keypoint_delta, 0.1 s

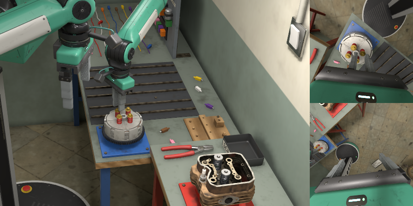R -141 635 979, 0 100 0, -20 0 -98, 110. L -68 996 1445, 0 100 -1, -61 0 79, 23. Base. Camera 1138, 3 56 83, 100 -5 0

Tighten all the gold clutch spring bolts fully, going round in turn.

R500501500500499499500499499 L496507502499499502499500502 B500500500
